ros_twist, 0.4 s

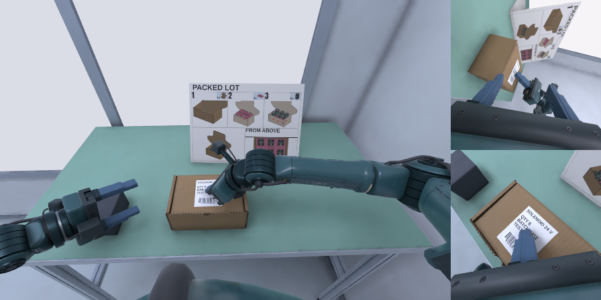R 461 -52 107, 42 46 -78, 73 -68 -1, 0. L 430 138 168, 47 -85 -23, 11 -21 97, 80. Base. Camera 110 -18 572, 73 -16 -67, -21 -98 0

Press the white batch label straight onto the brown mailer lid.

right_twist: {linear: {x: -0.001, y: 0.000, z: -0.004}, angular: {x: 0.00, y: 0.00, z: 0.00}}
right_gripper: {position: 0.000}
left_twist: {linear: {x: 0.000, y: 0.004, z: 0.002}, angular: {x: 0.01, y: 0.02, z: -0.01}}
left_gripper: {position: 0.080}
cmd_vel: {linear: {x: 0.000, y: 0.000}, angular: {z: 0.000}}
